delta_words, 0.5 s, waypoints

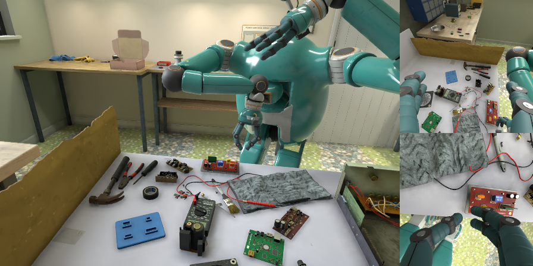R 179 427 835, -14 98 -13, -99 -15 -3, 12, tips 0 -15 145, 12 15 147, -12 14 146. L 144 57 657, -82 56 -6, -5 3 100, 126, tips 0 75 145, 12 -74 147, -12 -74 147. Base. Camera 525, 1 41 91, 100 -2 0

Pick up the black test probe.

R down 1 away 1 tipaway 0 close 1t500500500i500500500m500500500 L left 1 up 1 tipaway 0 B511572388
